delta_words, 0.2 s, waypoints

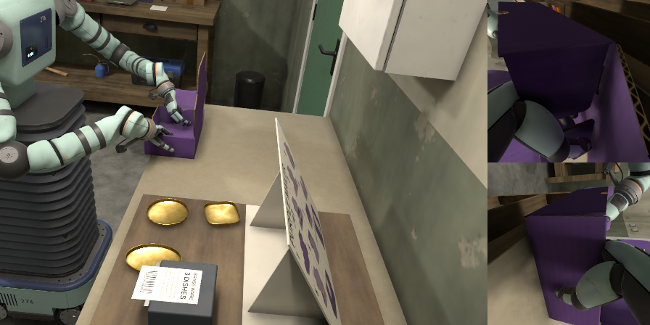R -160 626 1055, 64 76 8, -3 -8 100, 5, tips 12 35 103, 17 53 104, 3 53 104. L -140 634 1273, 72 68 9, -7 -6 100, 27, tips 13 -17 104, 17 -56 105, 3 -56 105. Base. Camera 657, 5 53 85, 99 -10 0

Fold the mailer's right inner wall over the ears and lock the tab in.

R right 1 down 9 near 1 tipright 2 close 5t502512495i500493498m500497499 L right 1 up 1 away 1 tipaway 0 open 1t500499501i500500500m500500500 B500500500
